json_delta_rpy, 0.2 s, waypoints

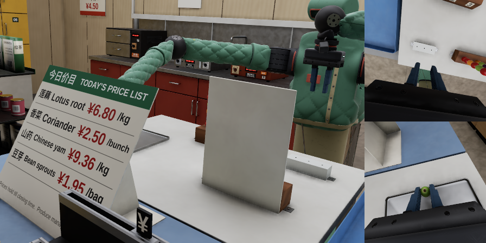R 1032 -655 50, 70 -12 -71, -17 -99 0, 23. L 745 58 289, 0 0 -100, -16 -99 0, 28. Base. Camera 1923 207 476, -84 -46 -28, -49 87 5

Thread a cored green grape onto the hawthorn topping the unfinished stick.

{"right": {"position": {"x": -23.5, "y": 21.4, "z": 35.7}, "rotation": {"roll": 0.0, "pitch": 0.1, "yaw": 0.1}, "grip": 0.18}, "left": {"position": {"x": -0.7, "y": 0.5, "z": 0.5}}, "base": {"forward": 0.1, "left": 0.0, "turn_left": 0.0}}
